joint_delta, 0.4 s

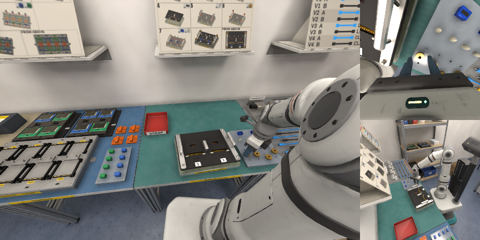R joints 29 -4 134 0 50 -71, 340 -153 51, 0 0 -100, 67 -74 0, 40. Torso joints 312. Base. Camera 6 155 549, 73 4 -68, 6 -100 0

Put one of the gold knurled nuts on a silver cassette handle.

R499504505499491502500
